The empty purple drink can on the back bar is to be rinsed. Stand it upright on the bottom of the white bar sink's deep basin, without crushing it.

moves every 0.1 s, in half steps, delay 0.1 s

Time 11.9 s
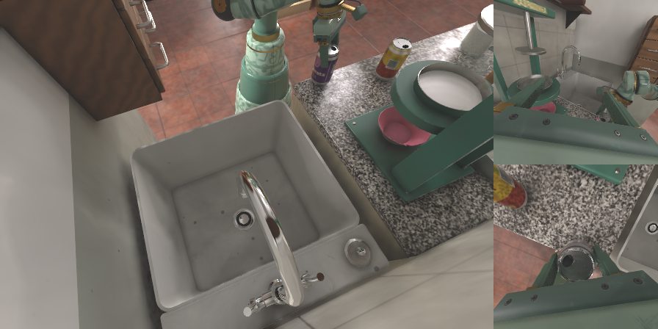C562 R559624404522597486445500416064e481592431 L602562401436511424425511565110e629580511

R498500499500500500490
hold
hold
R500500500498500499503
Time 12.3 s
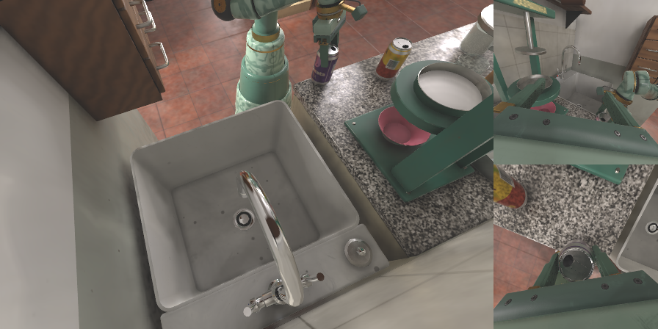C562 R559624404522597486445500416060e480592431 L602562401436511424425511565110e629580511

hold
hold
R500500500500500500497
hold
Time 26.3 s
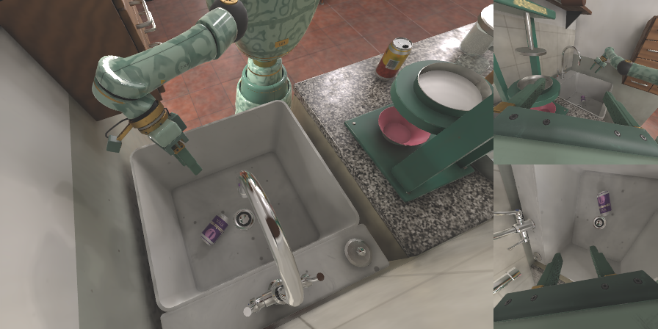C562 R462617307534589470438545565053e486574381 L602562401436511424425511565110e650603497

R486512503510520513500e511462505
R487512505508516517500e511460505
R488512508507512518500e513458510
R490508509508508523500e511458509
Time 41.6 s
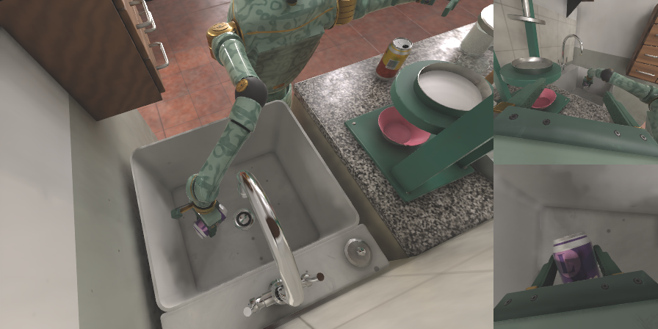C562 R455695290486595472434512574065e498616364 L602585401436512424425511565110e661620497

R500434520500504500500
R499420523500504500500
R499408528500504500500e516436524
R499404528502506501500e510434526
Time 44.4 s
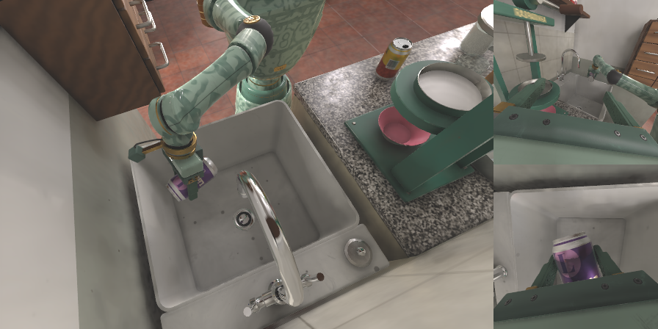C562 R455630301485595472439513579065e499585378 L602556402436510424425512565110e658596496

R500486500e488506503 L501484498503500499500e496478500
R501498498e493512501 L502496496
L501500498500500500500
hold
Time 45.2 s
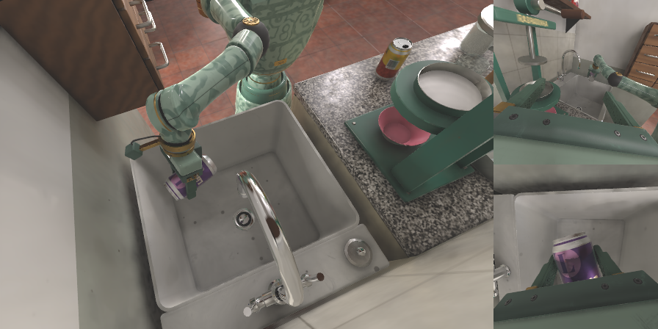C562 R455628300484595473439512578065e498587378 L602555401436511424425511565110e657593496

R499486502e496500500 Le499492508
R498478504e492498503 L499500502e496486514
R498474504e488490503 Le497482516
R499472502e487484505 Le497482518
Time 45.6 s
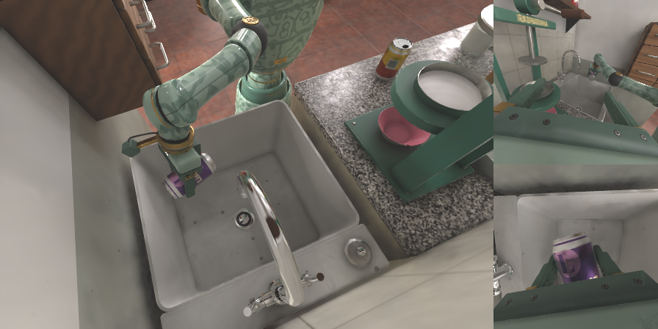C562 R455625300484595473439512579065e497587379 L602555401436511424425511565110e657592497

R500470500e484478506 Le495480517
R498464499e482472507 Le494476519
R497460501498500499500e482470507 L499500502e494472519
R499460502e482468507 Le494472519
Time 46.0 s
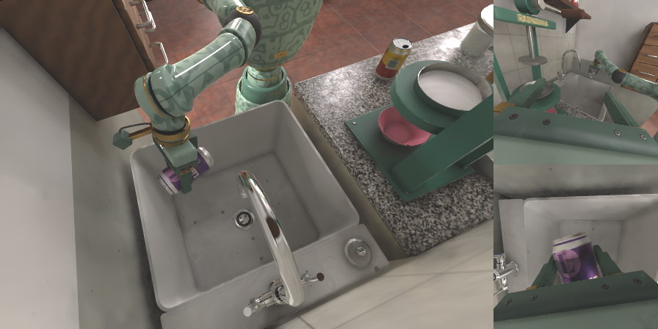C562 R455618300484595473439512578065e493582380 L602555401436511424425511565110e656587501

R500458500e479464508 L499502502e494470519
R500456500e477462508 Le494468519
R499456502e477462508 Le495468517
R499458502e477462508 Le495468517
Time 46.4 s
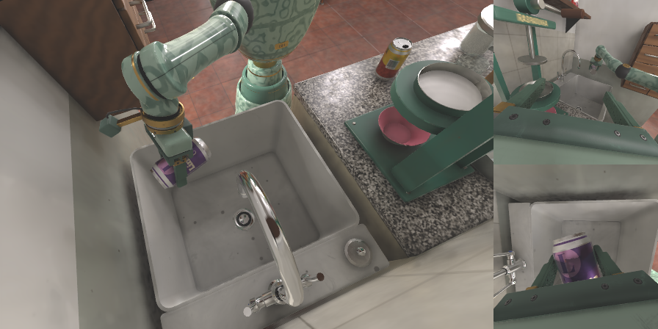C562 R455608300484595472439513578065e489574382 L602555401436511424425511565110e655580506

R500460500e478462506 Le494470515
R500462500e478462506 Le494472513
R500464500e481466505 Le495474511
R500466500e481470505 L499498502e496476509
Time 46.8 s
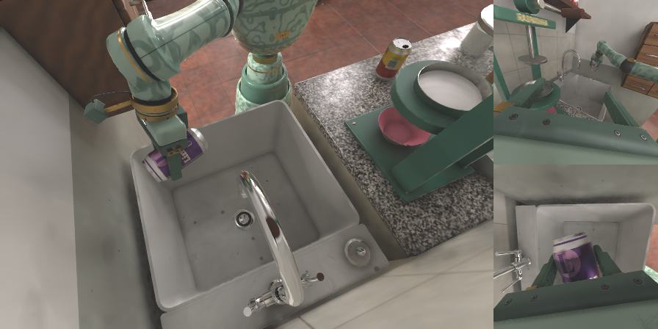C562 R455600300484595472439513578065e484565383 L602555401436511424425511565110e654574509

R500472500e481474503 Le497480507
R500476500e484478502 L499498502e498484506
R498482499e487484501 L499498502e498488504
R500486500e489488500 Le501490503
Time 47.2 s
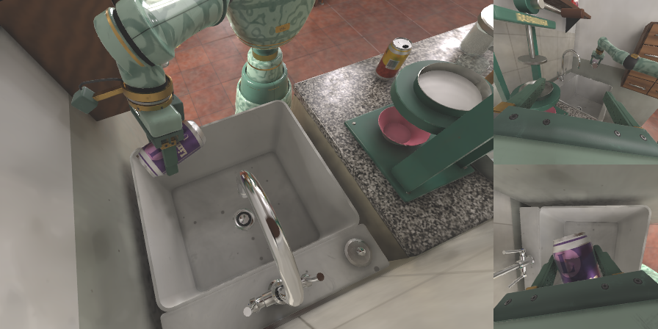C562 R455594300484595473439513579065e480560384 L602555401436511424425511565110e653569511

Re494498498
hold
hold
R500496500500500500500
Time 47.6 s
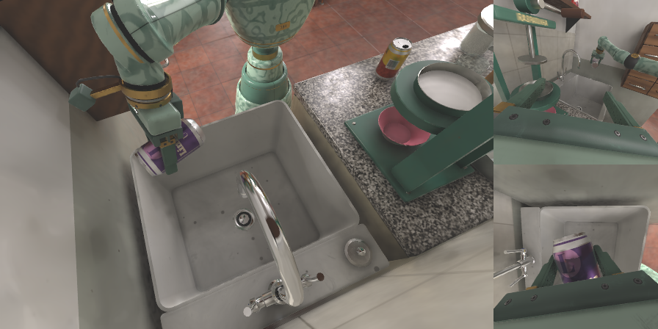C562 R455593300484595473439513578065e478559384 L602555401436511424425511565110e653568511

hold
hold
R497498501
R491498500
R482496501499498502500
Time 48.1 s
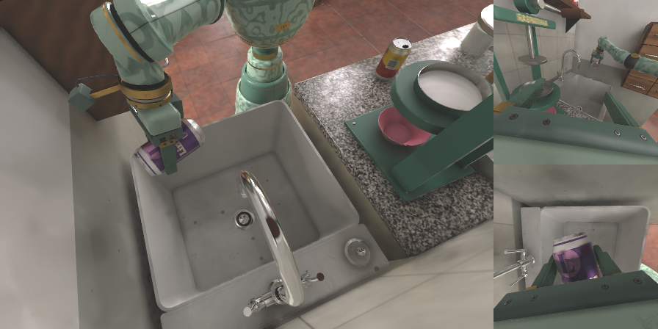C562 R455593300484595473439512579065e478558384 L602555401436511424425511565110e653568511

R470494500498498504500
R459492500496498505500e483514495
R445488500495496507500e476522496
R434484502494494508500e469522495
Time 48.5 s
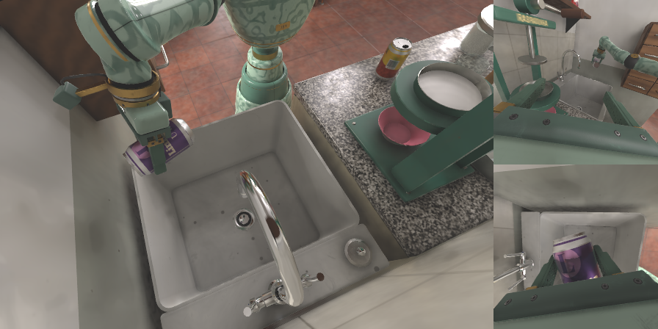C562 R447592300482594471438512577065e474561383 L602555401436511424425511565110e653568511

R426480501493492510500e464522498
R423478502491488511500e460530498
R424474504490486513500e454536500
R433462499487490514500e450526500
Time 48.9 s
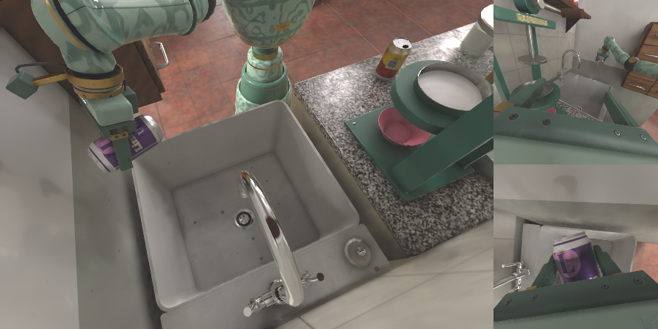C562 R431588300477590464431511572065e465567383 L602555401436511424425511565110e653568511

R449450493487498514500e449506502
R470442489488502512500e454488500
R491442485488500512500e464486502
R512448481487496514500e472496503
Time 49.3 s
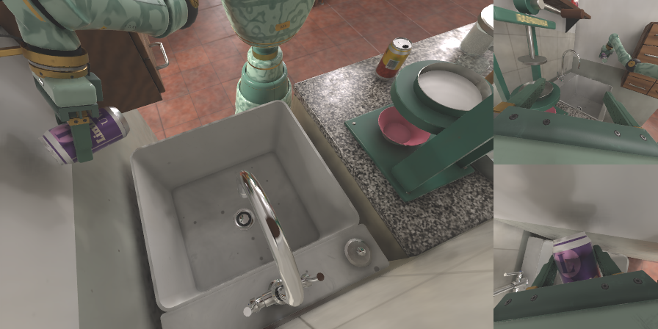C562 R422579299469585457429509570065e457567383 L602555401436511424425511565110e653568511

R535446480487490516500e480498502
R554422482485484515500e487480499
R582390487486478513500e502456501
R620388500483468514500e505466498 L501498503
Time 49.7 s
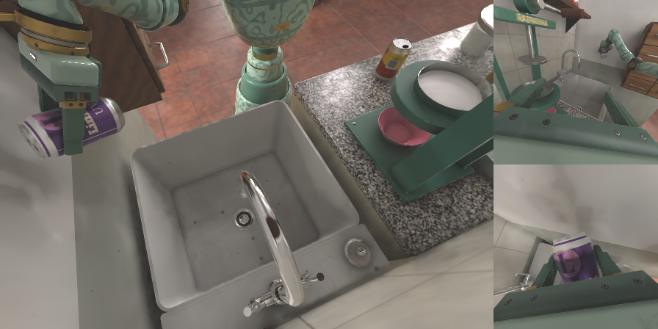C562 R431562294463575445422507562065e453561383 L602555401436511424425511565110e653568511

R650422510482458512500e497502501
R653472520483454508500e481528503
R639512527486454507500e465538506
R626536535487456505500e451538512
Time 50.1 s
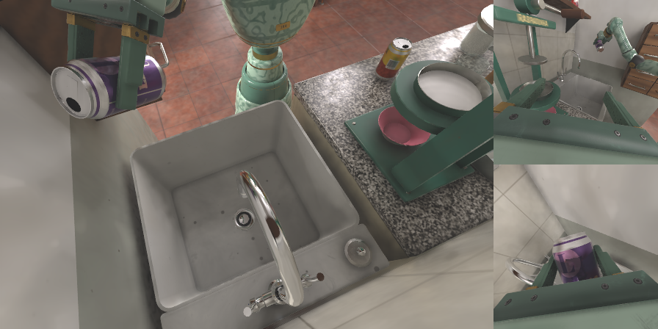C562 R461550297476564427407506535065e449565384 L602555401436511424425511565110e653568511

R617554542489458504500e443530515
R606566548490460502500e443524517
R502506501500498500500
R507504503500498500500
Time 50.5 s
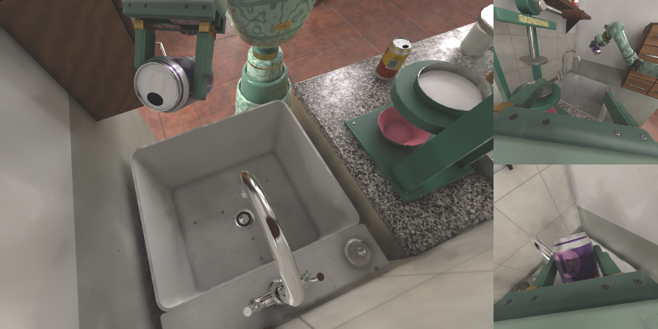C562 R472553300485561422403505523065e446567385 L603554401436511424425511565110e653568511

hold
R507504503500498500500
hold
R511498505499498502500
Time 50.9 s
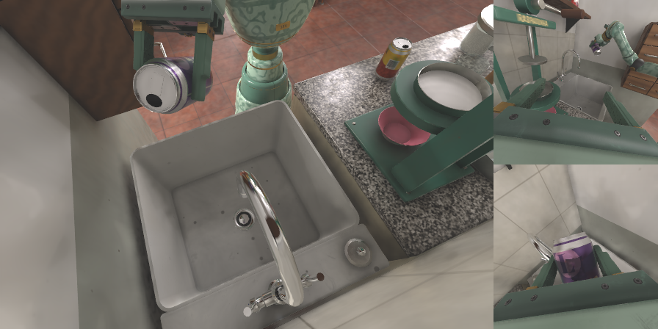C562 R473554300485561422403505522065e446568385 L602555401436511424425511565110e653568511

R526494509499496502500
R547494516500492500500
R567494522500488500500
R584492528500486500500
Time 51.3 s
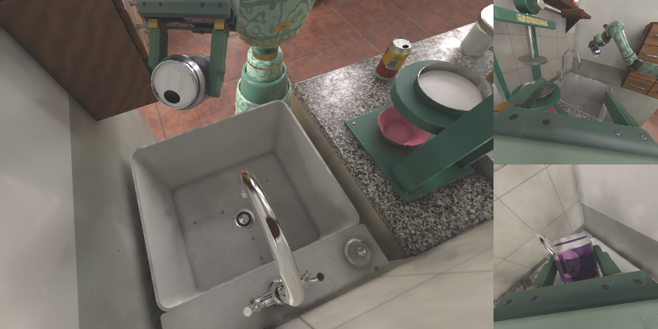C562 R479554302488561422402504519065e449568384 L602555401436511424425511565110e653568511

R596490530500484500500
R601490533500484500500
R601492533500482500500
R599492532500482500500
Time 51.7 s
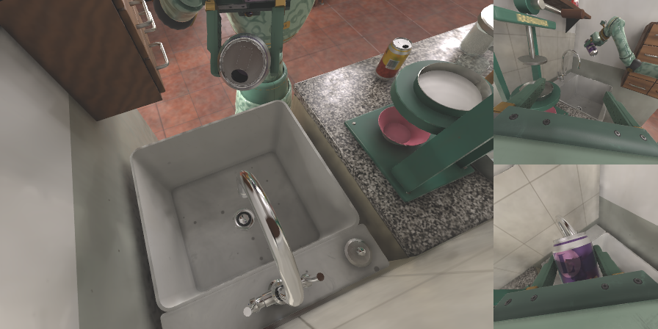C562 R502552309498561421400504506065e461567383 L602555401436511424425511565110e653568511

R599490532501482498500
R595492532501484498500
R584492528500486500500
R565494521500488500500
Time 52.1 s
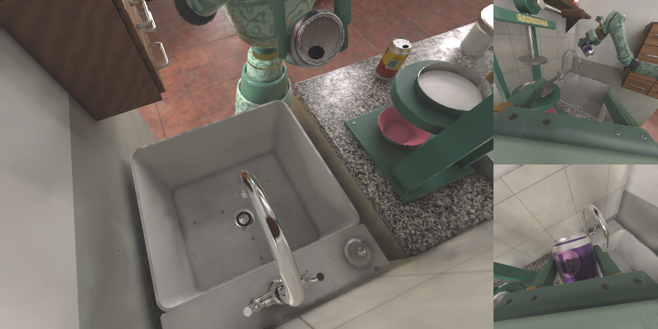C562 R521550315507561421400505494065e470566383 L602555401436511424425511565110e653568511

R546496515500492500500
R526496509500494500500
R511496505
R501498503
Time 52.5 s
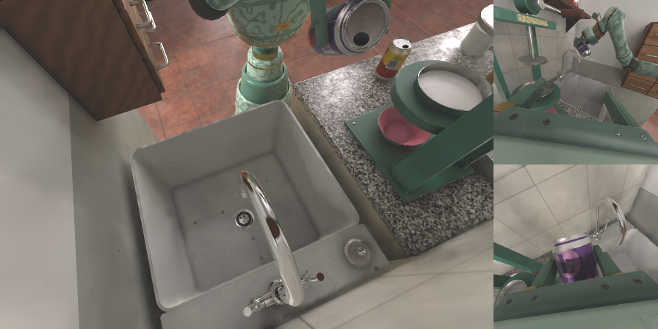C562 R532549318512561422401504488065e477564384 L602555401436511424425511565110e653568511

hold
hold
hold
R494506499501504492500
R490512498505508485500
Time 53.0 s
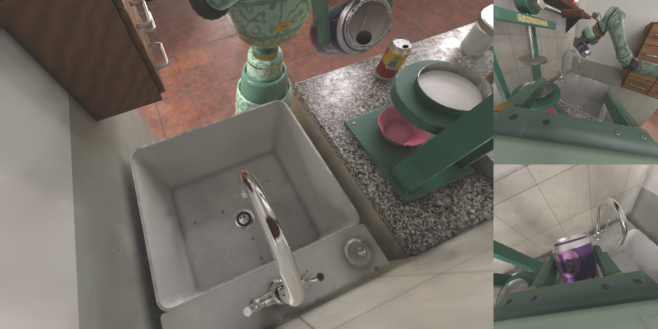C562 R533549319513561422401504487065e477564384 L602555401436511424425511565110e653568511

R489518495509510480500
R491524496510510476500
R489530495511512474500
R487534494515514471500
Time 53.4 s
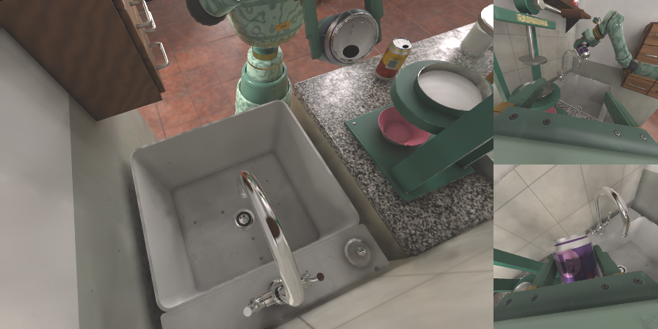C562 R531553318517563424402519495065e474567384 L602555401436511424425511565110e653568511

R486534496515516470500
R488534497515516471500
R490534498515516471500
R489532500516516472500
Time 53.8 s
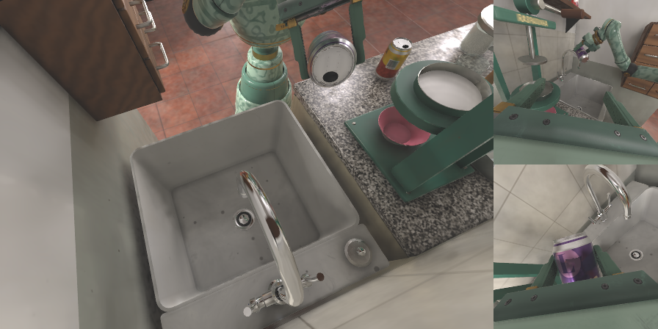C562 R528561317522567429409540509065e471574384 L602555401436511424425511565110e653568511

R489532500516516472500
R491534500516518472500
R492532503518518473500
R492530503518516473500
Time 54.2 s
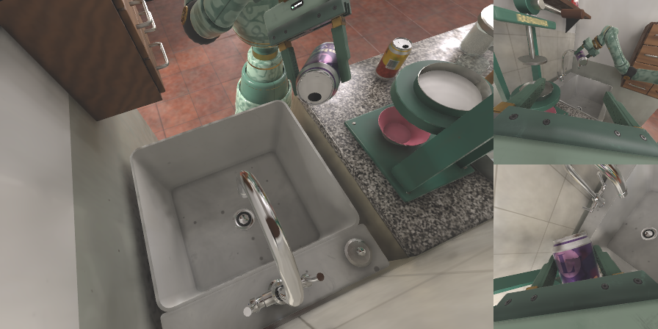C562 R526570316529570435424558529065e469581386 L602555401436511424425511565110e653568511

R492532503518516473500
R493530506518516473500
R495530507518518473500
R495530507520518474500
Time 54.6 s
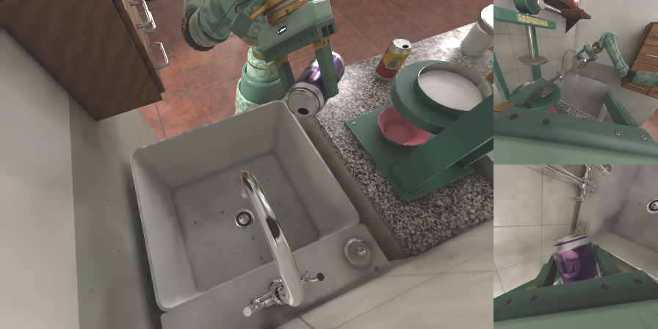C562 R525577317536572441442567546065e466587387 L602555401436511424425511565110e653568511

R495528507519516476500
R497528507521516476500
R496528509522518475500
R498528510522518475500
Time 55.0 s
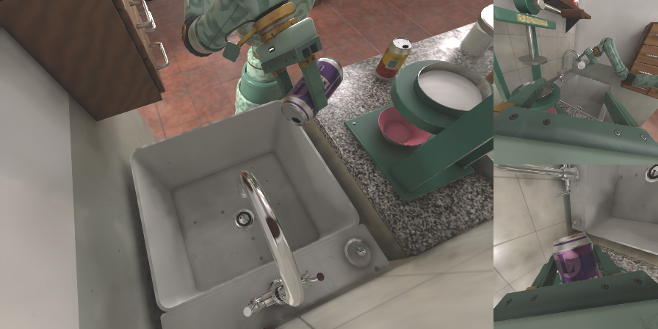C562 R524583318542573446460568561065e465590389 L602555401436511424425511565110e653568511

R499528513521516476500e502526512
R499526513523516477500
R502524512523516477500
R501524513523516477500
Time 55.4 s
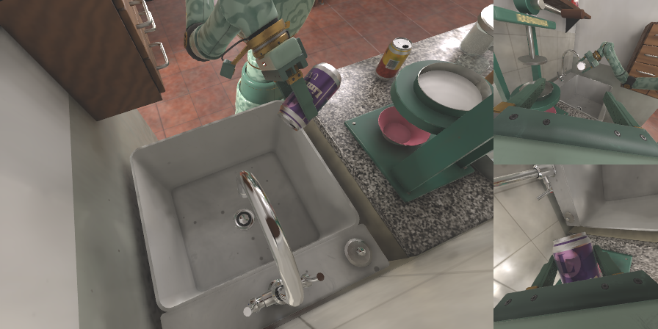C562 R524589321549573452482562577065e465596391 L602555401436511424425511565110e653568511

R501524513525516478500
R503524514525516478500
R504524515524516480500
R504522517526516481500
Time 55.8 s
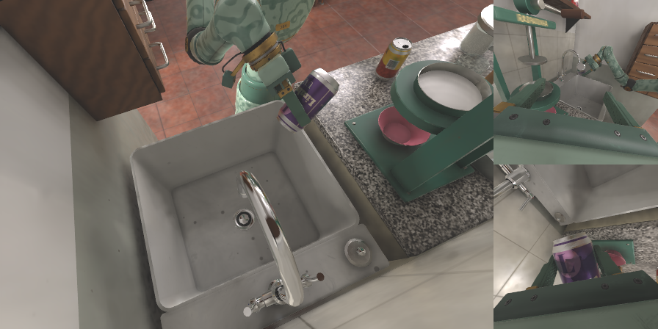C562 R524594324556572459502548588065e464600393 L602555401436511424425511565110e653568511

R504520517527516479500
R504518517527514479500
R504520517528514481500e503518512
R505518518528514481500
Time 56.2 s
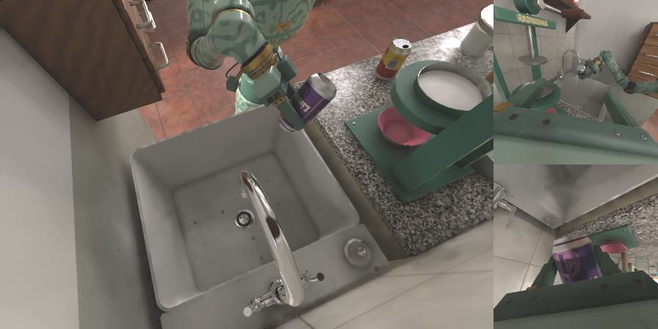C562 R525600328563570467521525595065e464605397 L602555401436511424425511565110e653568511

R507518520528514481500
R507516520529514482500
R505516519529514482500
R505514518529514482500
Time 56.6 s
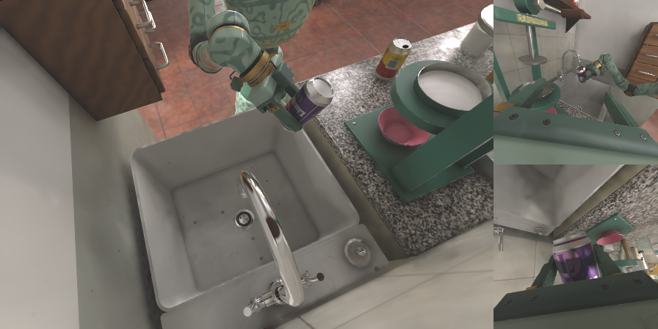C562 R527604332570567475534500594065e463609399 L602555401436511424425511565110e653568511

R507514520529512484500
R507512518528512486500
R503508512517508490500
hold
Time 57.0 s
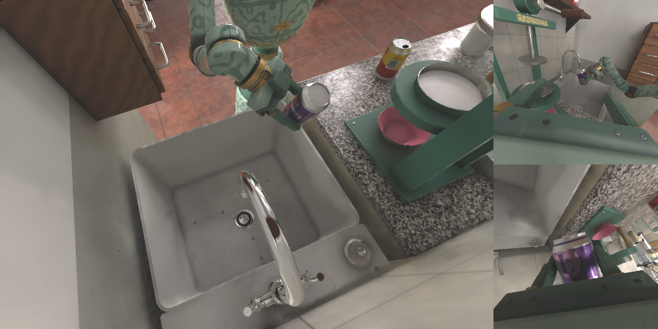C562 R528607335575563482541476588065e463612401 L602555401436511424425511565110e653568511

hold
R500498500
R501498503503500499500
R504502511513504495500
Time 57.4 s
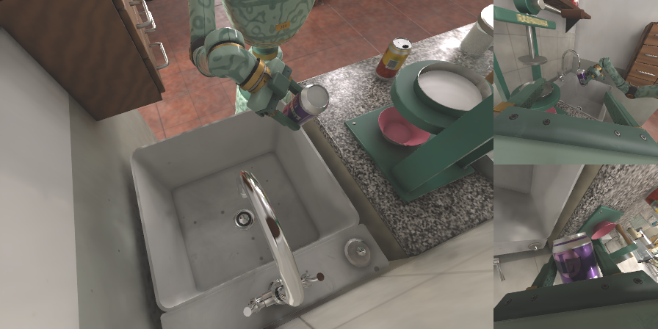C562 R528607336576563482541474587065e463612401 L602555401436511424425511565110e653568511

R505508518524508489500e505510509
R507510520531510485500
R508510521532512486500
R508508521532512486500
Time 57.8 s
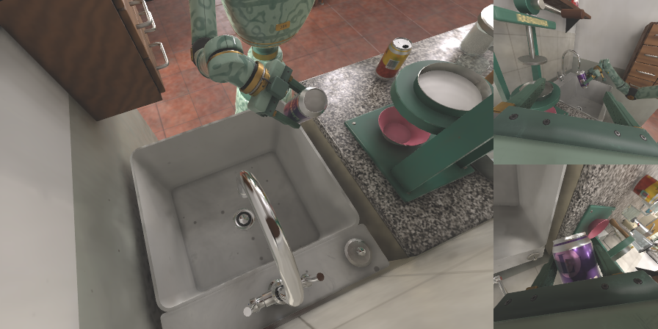C562 R530609340581558489544453576065e463614404 L602555401436511424425511565110e653568511

R508508521532510486500
R508508521533510488500
R508506523533508488500
R506506522533508488500
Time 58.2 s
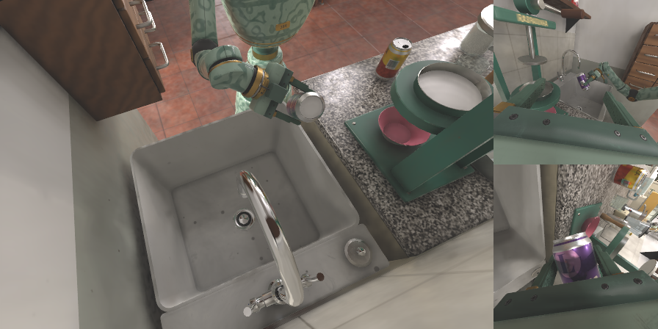C562 R532611345585552497544431558065e462616406 L602555401436511424425511565110e653568511

R507506520533508488500e503512512
R507504520533508488500
R508504521533508488500
R507502520535508489500
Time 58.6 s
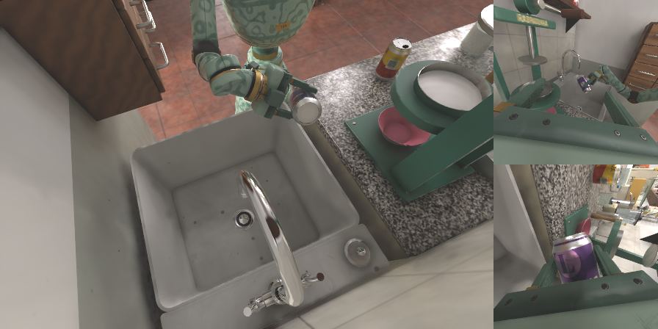C562 R533612349590544503540415535065e462619408 L602555401436511424425511565110e653568511

R507500520535506489500
R507502520534506491500
R507500520534506491500
R507498520534504491500
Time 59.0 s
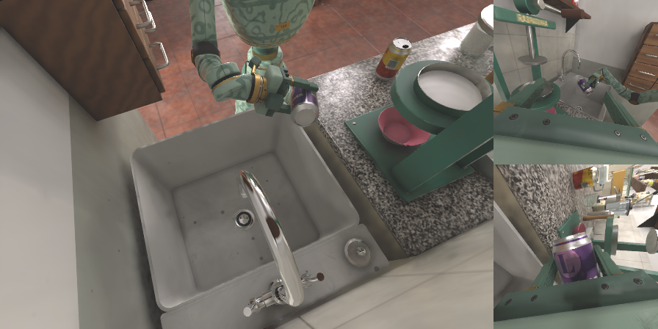C562 R535612353593535509535407508065e460621411 L602555401436511424425511565110e653568511

R507500520534504491500e503510512
R505500518534504491500
R505498518534504491500
R505498518536504492500
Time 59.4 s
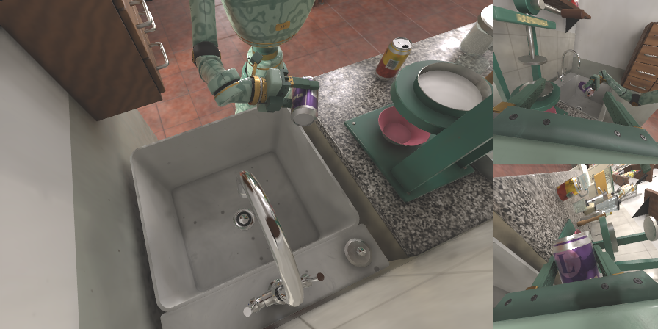C562 R536612357595527514529405485065e461622412 L602555401436511424425511565110e653568511

R505496518536502492500
R504496517536502492500
R504496517536502492500
R504496517535500494500
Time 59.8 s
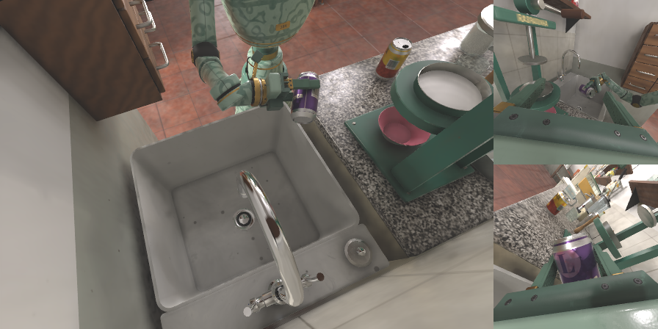C562 R537612360597516518523412458065e459624415 L602555401436511424425511565110e653568511

R504494515535500494500e504508511
R504496515536500492500
R503496514536498492500
R502494512535498494500
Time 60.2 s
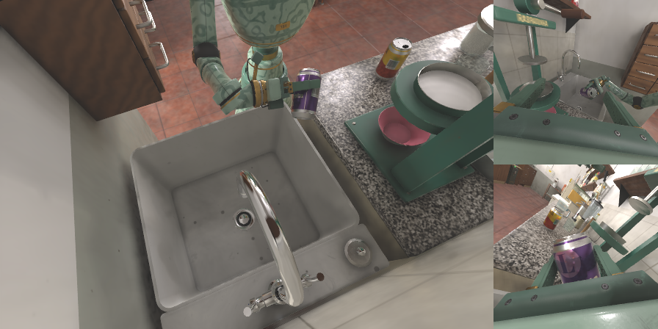C562 R538611364598506521518426435065e459626417 L602555401436511424425511565110e653568511

R502492512535498494500
R503494512535498494500
R502494512535498494500
R502494512535496494500
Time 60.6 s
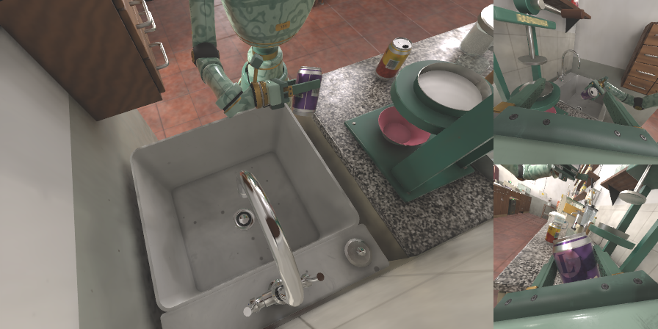C562 R539610366597493522516448416065e458627419 L602555401436511424425511565110e653568511

R500494511535496494500
R500494509535496494500e505508513
R500494509534494493500
R500494509534494493500
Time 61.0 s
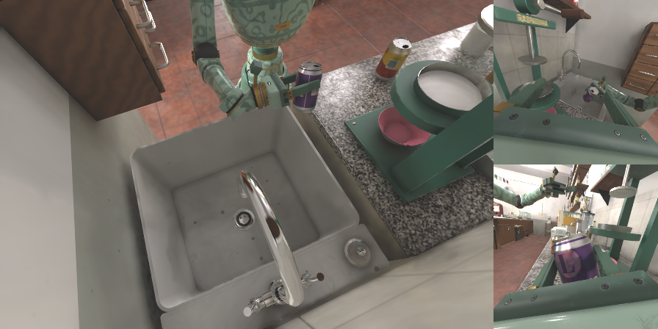C562 R539609368596484522517469406065e458628421 L602555401436511424425511565110e653568511

R501494507533494495500
R499494506526496496500
R498496504521496496500
R498496504519496495500
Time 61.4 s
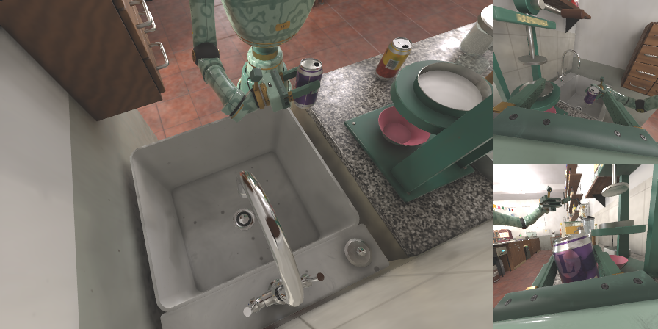C562 R539608369594475521519490402065e458629423 L602555401436511424425511565110e653568511

R502496505517496496500
R515502515510496498500
R530508526503494499500
R544512539500490500500
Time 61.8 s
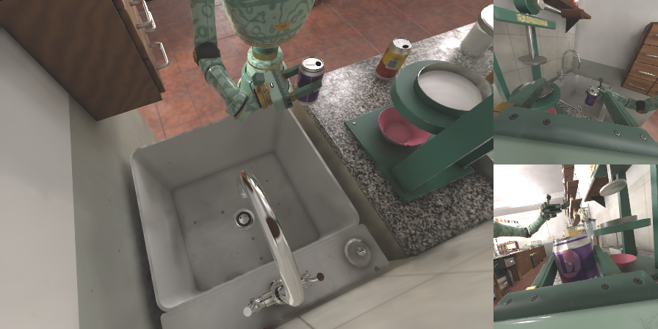C562 R543608372593471522523500403065e460630425 L602555401436511424425511565110e653568511

R556518548500488500500e535508515
R556524548500490500500e538508518
R546528540500492500500e530506515
R528530525e519504511
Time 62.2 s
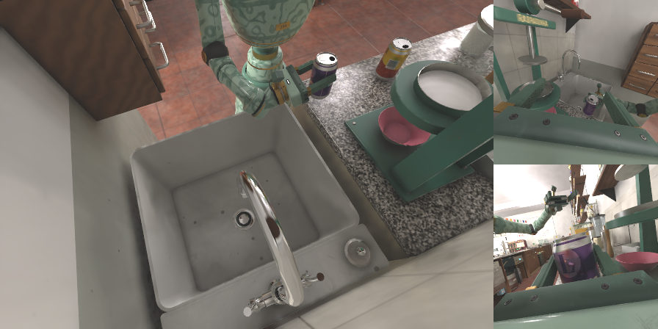C562 R553612381591470529530500405065e465631427 L602555401436511424425511565110e653568511

R512528512e510502507
R503516503e506500502
hold
hold
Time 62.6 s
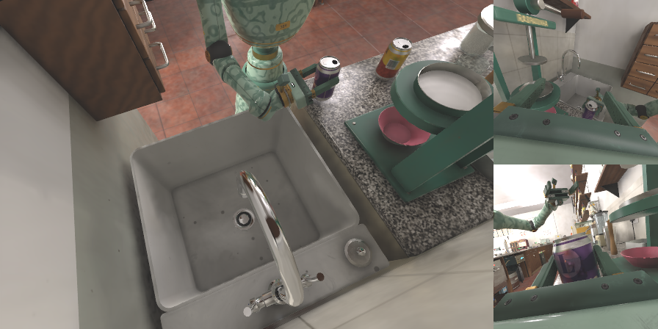C562 R556617384591471530531500405065e469632429 L602555401436511424425511565110e653568511

hold
R500510500
R501522503
R501524503
R502520501499500502500
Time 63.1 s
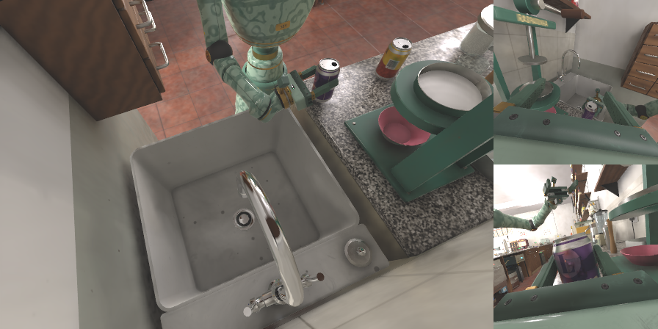C562 R556620384591471530531500405065e469632429 L602555401436511424425511565110e653568511

R502518501
R502516501
R502510501
R499504502
